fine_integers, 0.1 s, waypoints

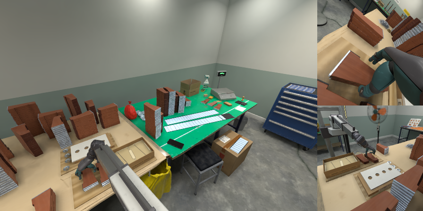R 756 80 66, 0 1 -100, 23 97 1, 76, tips 15 2 122, 24 93 122, 6 93 122, -9 31 78, -18 32 70. Base. Camera 19 107 904, 63 -62 -48, -70 -71 0
75574,7984,6559,-3600,-31154,-107,7607,1546,200,12182,2367,9279,12196,584,9334,12234,-859,3123,7829,-1848,3194,7032,0,0,0

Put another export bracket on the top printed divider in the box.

75536,8041,5557,-3764,-31113,-90,6544,1545,600,12182,2367,8179,12296,584,8734,12234,-862,3105,7798,-1827,3218,7119,9,0,0
